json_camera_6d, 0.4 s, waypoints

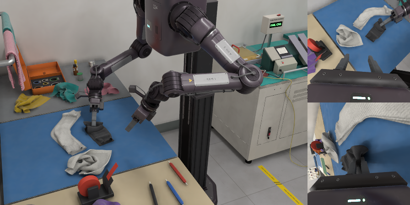R -297 109 1685, -1 97 -26, -20 25 95, 12. L -88 87 1379, -53 61 59, 35 -47 81, 59. Base. Camera 1744, -1 -86 -50
{"right": {"position": [-0.297, 0.109, 1.685], "rotation": [-0.979, -0.060, -0.195, -0.203, 0.254, 0.946], "gripper": 0.012}, "left": {"position": [-0.088, 0.087, 1.379], "rotation": [-0.773, -0.634, -0.036, 0.349, -0.472, 0.810], "gripper": 0.059}, "base": [0.000, 0.000, 0.000]}

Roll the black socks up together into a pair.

{"right": {"position": [-0.303, 0.104, 1.694], "rotation": [-0.980, -0.056, -0.189, -0.197, 0.257, 0.946], "gripper": 0.010}, "left": {"position": [-0.088, 0.087, 1.379], "rotation": [-0.769, -0.637, -0.045, 0.343, -0.471, 0.813], "gripper": 0.059}, "base": [0.000, 0.000, 0.000]}
